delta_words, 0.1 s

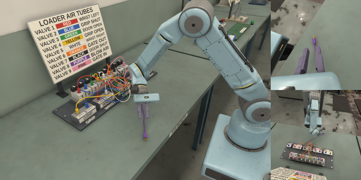R 6 549 612, 3 63 -77, -100 1 -3, 19. Base. Camera 1472, -2 57 82, 100 3 0

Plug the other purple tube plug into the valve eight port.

R right 1 down 14 near 9 tipnear 1 cw 2 B500500500
